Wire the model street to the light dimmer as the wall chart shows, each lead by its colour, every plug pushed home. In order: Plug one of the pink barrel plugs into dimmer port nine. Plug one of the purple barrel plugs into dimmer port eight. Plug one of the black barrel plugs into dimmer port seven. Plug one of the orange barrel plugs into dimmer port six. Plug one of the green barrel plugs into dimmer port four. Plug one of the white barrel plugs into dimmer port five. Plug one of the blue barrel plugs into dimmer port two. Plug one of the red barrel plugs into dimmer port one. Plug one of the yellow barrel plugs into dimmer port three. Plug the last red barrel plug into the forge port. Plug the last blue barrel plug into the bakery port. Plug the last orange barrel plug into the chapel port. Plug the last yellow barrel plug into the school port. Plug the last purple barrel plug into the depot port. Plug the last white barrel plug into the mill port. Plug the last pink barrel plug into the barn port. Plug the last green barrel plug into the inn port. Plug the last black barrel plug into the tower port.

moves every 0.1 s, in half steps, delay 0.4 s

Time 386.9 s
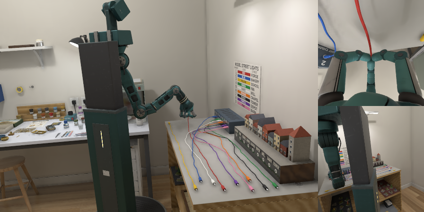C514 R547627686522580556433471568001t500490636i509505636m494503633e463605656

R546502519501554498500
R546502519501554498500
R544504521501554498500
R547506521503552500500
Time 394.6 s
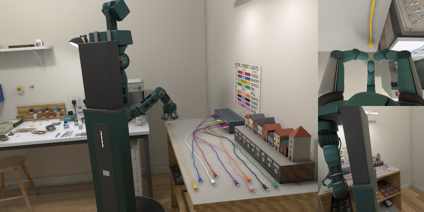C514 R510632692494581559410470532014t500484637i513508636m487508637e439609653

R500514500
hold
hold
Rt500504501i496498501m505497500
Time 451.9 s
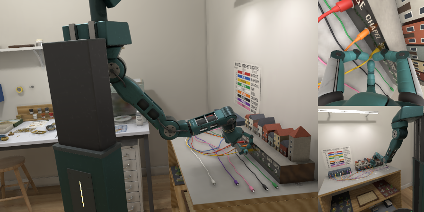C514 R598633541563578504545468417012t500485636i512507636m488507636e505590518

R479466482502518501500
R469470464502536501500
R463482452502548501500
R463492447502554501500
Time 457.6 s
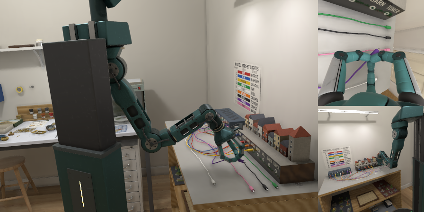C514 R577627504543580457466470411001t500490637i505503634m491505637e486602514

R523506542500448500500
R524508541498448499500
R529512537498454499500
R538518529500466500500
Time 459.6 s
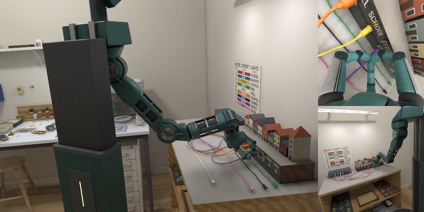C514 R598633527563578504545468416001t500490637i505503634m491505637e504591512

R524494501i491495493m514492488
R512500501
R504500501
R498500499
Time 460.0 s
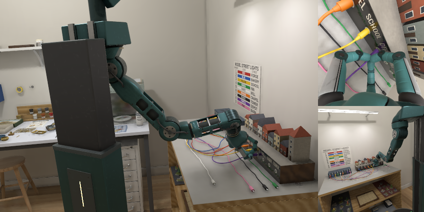C514 R599633527562578504545469417001t500490637i505503634m491505637e507589512

R494502498
R493502500t500510493i492496494m512493490
Rt500508494i494497496m510494492
Rt500509494i493496495m512493491
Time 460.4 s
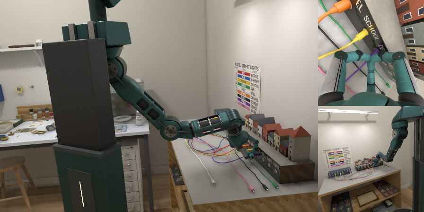C514 R600633527563578504545468417001t500490637i505503634m491505637e507589512

R496500499t500510492i491495493m513493489
Rt500511492i490494492m514492488
Rt500510492i492495493m512493489
Rt500504495i498499497m506497493
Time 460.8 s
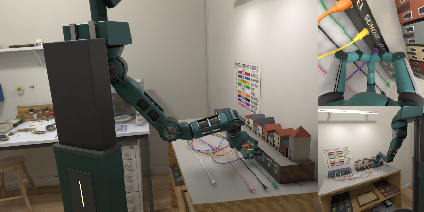C514 R600633527563578504545468416001t500490637i505503634m491505637e506590512

Rt500497498i505503501m498501498
Rt500494499i508505502m496503499
Rt500494500m495503500
Rt500496501
hold
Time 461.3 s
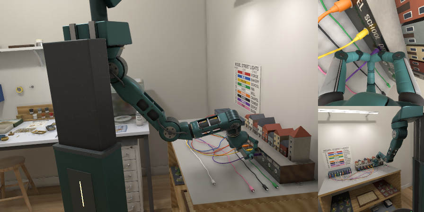C514 R600633527563578504545468416001t500490637i506503634m491505637e506590512

hold
R497492500t500501500m501500500
R494480501t500501500i501501501
R484470495500506500500
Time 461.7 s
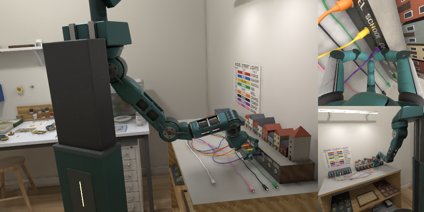C514 R599633527563578504545468416013t500484636i512507636m487508636e505590512

R467466487502520501500
R453472479502534501500
R445486473502544501500
R442496471502550501500
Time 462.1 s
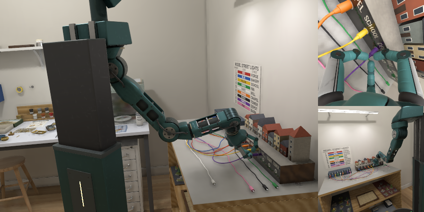C514 R598630527563578504545468416014t500485636i513508636m487508636e505590512

R442500471502552501500
R443500469502554501500
R444500468500554503500
R443500469499552502500
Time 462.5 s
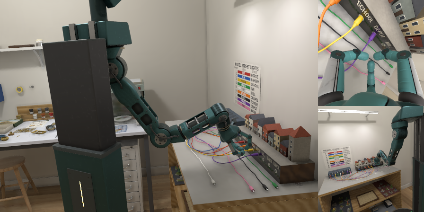C514 R588626521561578488521470407014t500485636i513508637m487508636e496596513

R441502468500552500500
R444502468502552501500
R444502468502554501500
R444502468500554503500
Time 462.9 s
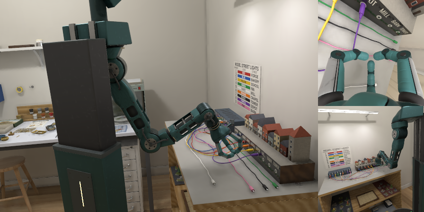C514 R575625514551579466484471406014t500485636i513508637m487508636e485602514

R444502468500552503500
R445502466502550501500
R446504469502550501500
R453502472499544502500
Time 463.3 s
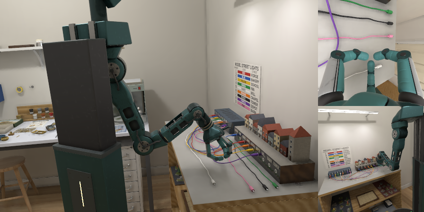C514 R562626506533580450448471419014t500485636i513508637m487508636e476605516

R466502479499534502500
R477502488499522502500
hold
R498500499
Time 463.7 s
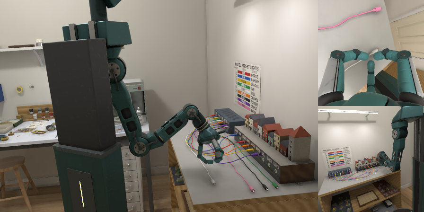C514 R551626499515581443425472440014t500485636i513508637m487508636e472606516

hold
hold
R500510493
R501524486
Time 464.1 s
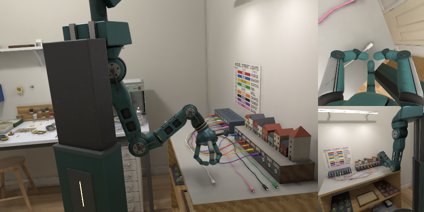C514 R546627496504581441416471454014t500485636i513508637m487508636e471606516

R501540476
R502548471
R501546478
R501540488
R501532496501500498500
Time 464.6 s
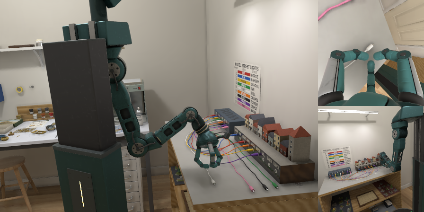C514 R546630494504581441416470454014t500485636i513508637m487508636e470607515

R498524499
R498514499
R500508500
Rt500505500i495497500m503498501
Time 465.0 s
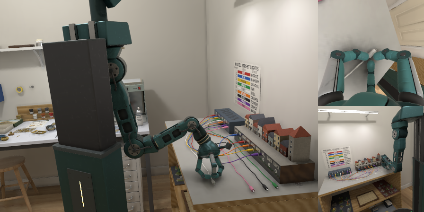C514 R546639490503581441416470454014t500485636i513508637m487508636e467607514

hold
Rt500505500
Rt500499500i500500499m504498501
Rt500503497i495497496m504498497
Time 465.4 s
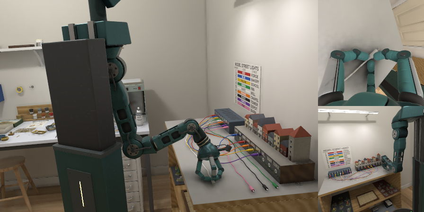C514 R546641490504581442416471454013t500485636i513508637m488507635e466607514

hold
Rt500505497i495497497m504498496
Ri496498499m505497496
Ri496498498
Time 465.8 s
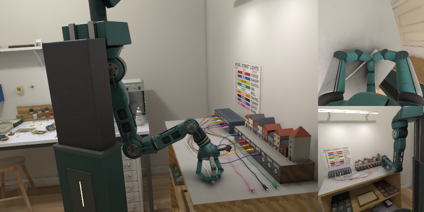C514 R546642490504581442416471454007t500488637i511506637m491505637e466607514

Rt500505497i496498498m506497496
Ri496498498m507496495
R501498498t500506496i496497497
R501482498t500507496i495497497m508495494
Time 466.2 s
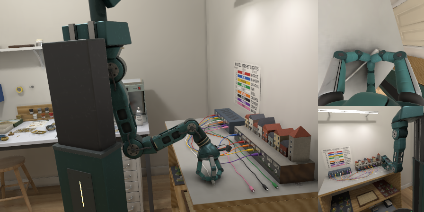C514 R546642490504581442416471454002t500490636i506503633m491505636e466607514

R506460502498496499500t500507495i494497496m509495493
R512438507498486499500t500507496i495497497m509495494
R524440515498472499500
R537460521498458499500t500508495i494497496m510494493
R545480524498450499500m509495493
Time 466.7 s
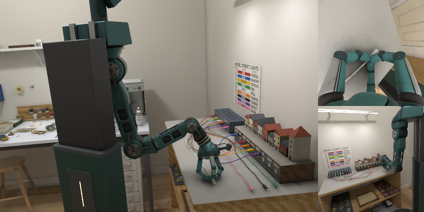C514 R546640490504581442416471454001t500490636i506503633m491505636e466607514

R548486523498446499500i493496495m511494492
R546490525498446499500t500509493i492495493m512493490
R546494525500446500500t500510492i490494492m513492489
R549494525500446500500
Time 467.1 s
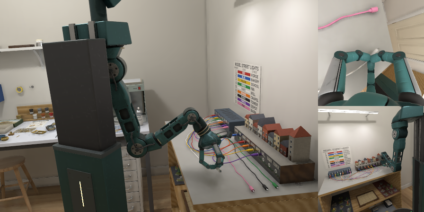C514 R553629494519580443430471435001t500490637i505503634m491505637e470607514

R548496523498446499500
R548500523500446497500i491495493
R548502523500448497500
R549502522498448499500
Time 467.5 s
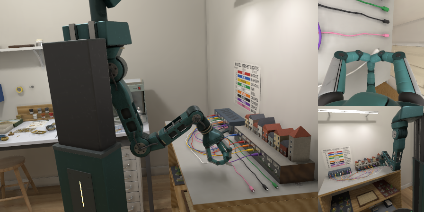C514 R564627500540580455461470413001t500490637i505503634m491505637e474606513

R549504522498446499500
R550506523500446500500
R552508524500446500500
R553512520498454499500
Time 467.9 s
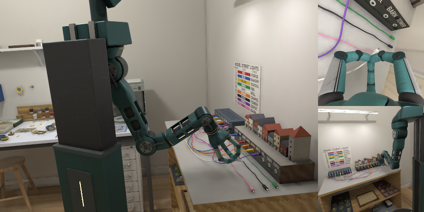C514 R575627505556578474497470405001t500490637i505503634m491505637e481603511

R554518515498466499500
R549522512500480500500
R538520506
R524514501
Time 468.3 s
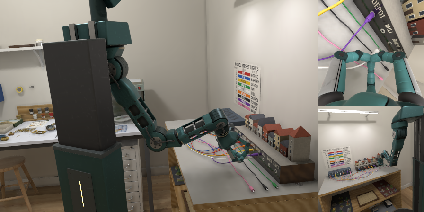C514 R586628511562578497535469411001t500490637i505503634m491505637e492598507

hold
Rt500508495i494497496m510494493
hold
hold
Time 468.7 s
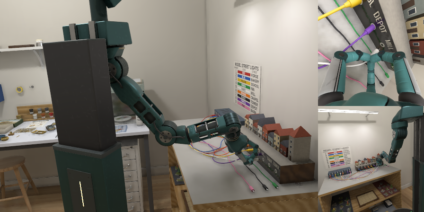C514 R596633513562578505545469417001t500490637i505503634m491505637e502592506

R507502500m510494492
R512502501i493496495
R514500501
R514498501
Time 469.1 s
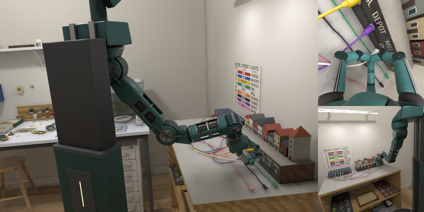C514 R596633513562578504545469416001t500490637i505503634m491505637e503591506

R516498502
R518496503t500509494
R523494502t500510493i492495493m512493490
R529494502t500511492i491495492m513492489
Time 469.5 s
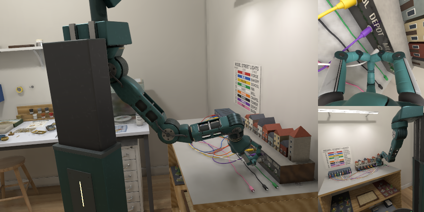C514 R599633513562578504545469416001t500490637i505503634m491505637e505590506

Ri490494492m514492488
hold
R508500499
R500500500
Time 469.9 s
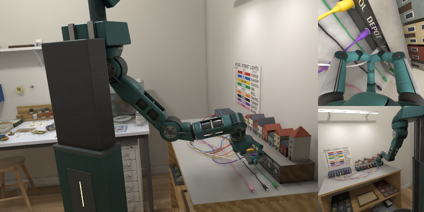C514 R600633514562579504545469416001t500490637i505503634m491505637e508587506

R496502499
R493502500
Rt500508495i494496496m510494492
Rt500509494i493496495m511494491
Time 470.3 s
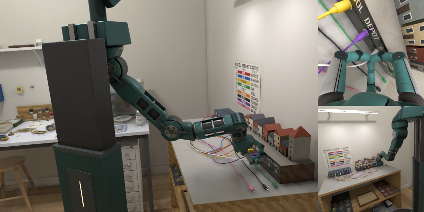C514 R601633514562578504545469416001t500490637i505503634m491505637e509587506

Rt500510493i492495494m512493490
Rt500511492i490494492m513492488
Rm514492488
Rt500507494i494496495m510494491
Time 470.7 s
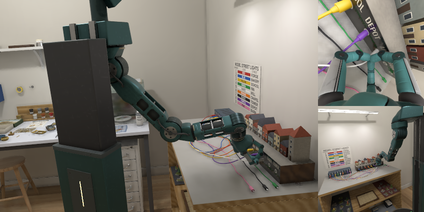C514 R601633514563578504545469416001t500490637i505503634m491505637e507588506

Rt500500497i502501499m502499496
Rt500495499i507504502m496502499
Rt500494499i508505502m495503499
Rt500494500
Rt500498501
Rm499500500
R500498500t500501500
R496486499
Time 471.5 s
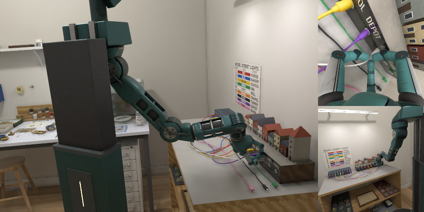C514 R600633514562578504545469416009t500487636i510506636m489506636e507588506

R492474497500502500500i502501501
R483468490500514500500i501500501
R477468480500528500500
R475478473502540501500
R479490469502548501500
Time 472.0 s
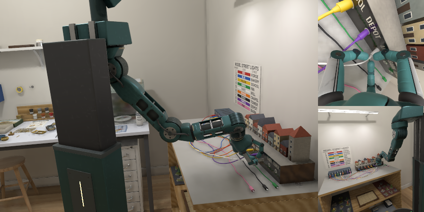C514 R600633514562578504545469416014t500485637i513507636m486508636e507588506

R480498467502552501500
R479500464502554501500
R479500464502552501500
R478500466500552500500
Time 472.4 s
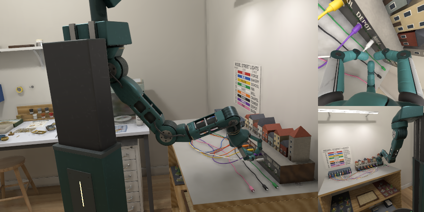C514 R596626509562578493529469409015t500485636i514508637m486508636e502592506

R480500467500552500500
R481502466502552501500
R482502464500552503500
R479502464500552503500
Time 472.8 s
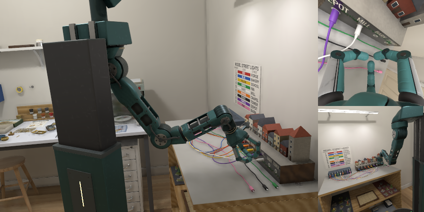C514 R591626501554579471492471405015t500485636i514508637m486508636e497596508

R479502464500552500500
R481502466500552500500
R484502465502550501500
R483502467502548501500
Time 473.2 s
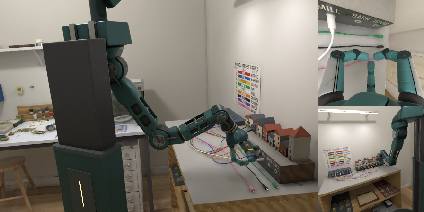C514 R586626493538580453456471415015t500485636i514508637m486508636e495597510

R486502472500538500500
R490500480500528500500
R493500490499516502500
hold
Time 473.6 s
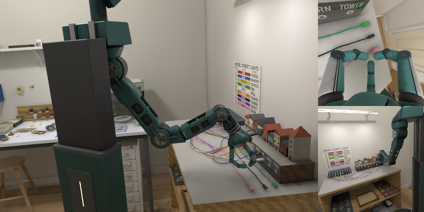C514 R582626486519580444430471434015t500485636i514508637m486508636e497596511

R499500502500500500500
hold
R501502498
R500512493
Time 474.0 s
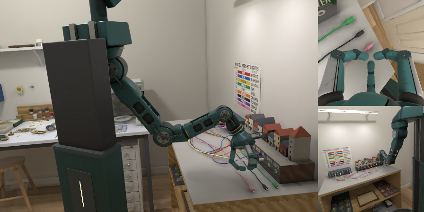C514 R579627480503581441416471455015t500485636i514508637m486508636e499594510

R501524486
R501538478500502500500
R502548474
R501546478
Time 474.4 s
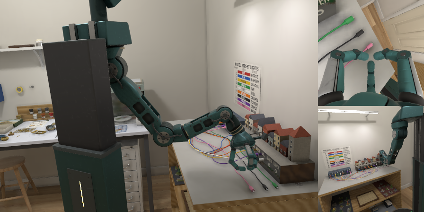C514 R579627480503581441416471455015t500485636i514508637m486508636e499594510

R500540487
R501532496500500500500
R500524500
R500514500
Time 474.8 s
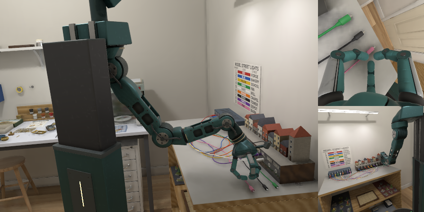C514 R579636475502581441415470456015t500485636i514508637m486508636e499595509

hold
Rm500500501
Rt500505500i495497499m503498501
hold
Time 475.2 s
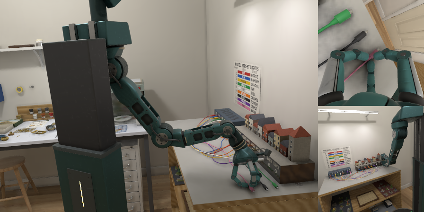C514 R580641474502581441415470456014t500485636i514508637m487508636e498595508

hold
Rt500504500i499500500m504498500
Rt500501499i498499499m502499499
Rt500503497i495497497m504498497
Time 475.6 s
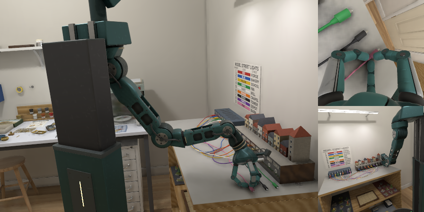C514 R579641474502581442415470456010t500487636i512507637m488507636e498595508

Rt500504496i493496496m506497495
Rt500505497
Rt500506496m507496495
Ri496498498m507496496
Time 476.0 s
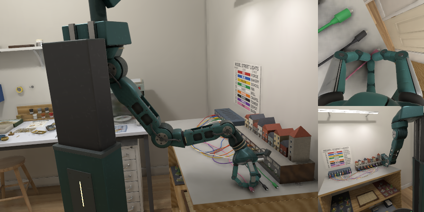C514 R579642474502581441415470456006t500490637i510506636m490506637e498595508

Rt500506496i495497497m507496495
R500498500m508495494
R500484500t500507496i494497496m509495494
R503462502498494499500t500508495i493496495m510494493
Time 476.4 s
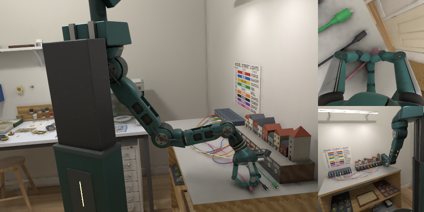C514 R579642474502581441415470456002t500490636i506503634m491505636e498595508

R503442510498484499500t500507496i494497496m509495494
R502442517498470499500t500507495m509495493
R505458524498458499500t500508494i493496495m510494492
R508474526500450500500t500509494i492495494m511494491
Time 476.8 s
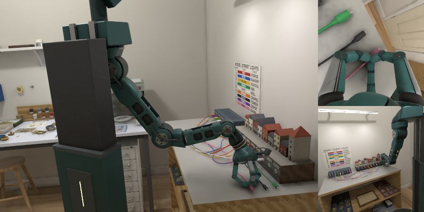C514 R579640474502581441415470456001t500490636i506503634m491505636e498595508

R509486527500448500500t500510493i491495493m512493490
R511490526498448499500i490494492m513492489
R509492527498446499500
R508494526498446499500t500511492
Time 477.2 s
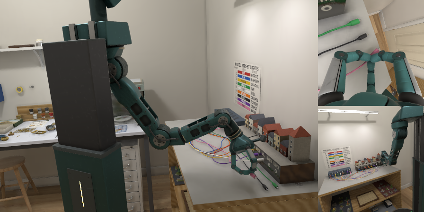C514 R581629478515580442426471439001t500490637i506503634m491505636e496596508

R509498524498448499500
R511500526500448500500
R511500526500448500500
R511502526498448499500
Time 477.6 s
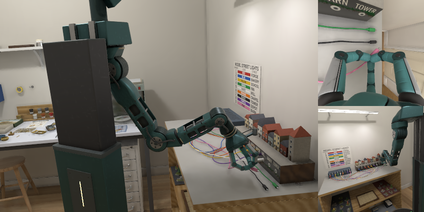C514 R584627485540579454460470413001t500490637i505503634m491505637e493598507

R511506526498448499500
R512508524500448500500
R516508525500446500500
R523514522498452499500
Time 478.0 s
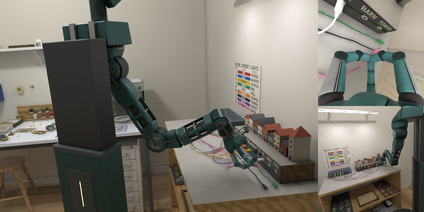C514 R586626491555579473496470405001t500490637i505503634m491505637e493598504

R533520520498462499500
R535522514500476500500t500509494i492495494m511493491
R531518509t500510493i491495493m513493490
R522512504t500511492i490494492m513492489
